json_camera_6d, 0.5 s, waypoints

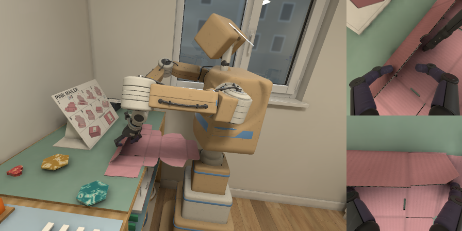R -226 119 1056, -26 89 37, 2 -38 92, 126, tips 0 -102 126, 0 102 129. L -236 144 879, -42 66 62, 75 -14 65, 44, tips 0 30 130, 0 -30 130. Base. Camera 530, 8 -92 -37
{"right": {"position": [-0.226, 0.119, 1.056], "rotation": [-0.966, -0.248, -0.079, 0.022, -0.382, 0.924], "gripper": 0.126, "thumb": [0.000, -0.102, 0.126], "index": [0.000, 0.102, 0.129]}, "left": {"position": [-0.236, 0.144, 0.879], "rotation": [-0.515, -0.739, 0.435, 0.746, -0.137, 0.652], "gripper": 0.044, "thumb": [0.000, 0.030, 0.130], "index": [0.000, -0.030, 0.130]}, "base": [0.000, 0.000, 0.000]}

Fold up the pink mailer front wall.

{"right": {"position": [-0.226, 0.129, 1.063], "rotation": [-0.966, -0.250, -0.063, 0.049, -0.418, 0.907], "gripper": 0.126, "thumb": [0.000, -0.090, 0.135], "index": [0.000, 0.092, 0.136]}, "left": {"position": [-0.231, 0.148, 0.880], "rotation": [-0.523, -0.734, 0.434, 0.745, -0.146, 0.651], "gripper": 0.029, "thumb": [0.000, 0.031, 0.130], "index": [0.000, -0.024, 0.128]}, "base": [0.000, 0.000, 0.000]}
